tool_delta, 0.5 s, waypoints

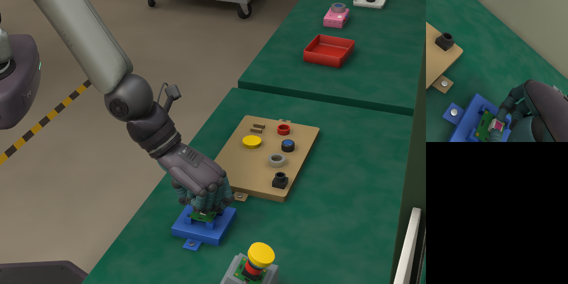R -35 745 943, 0 100 0, 93 0 -37, 4, tips 18 33 106, 18 59 108, 6 45 63, -10 42 56, -22 42 51. Camera 1577, -2 54 84, 100 3 0

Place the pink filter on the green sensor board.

R500499506500500497497t500505497i501494496m500500500r499500501l500500500
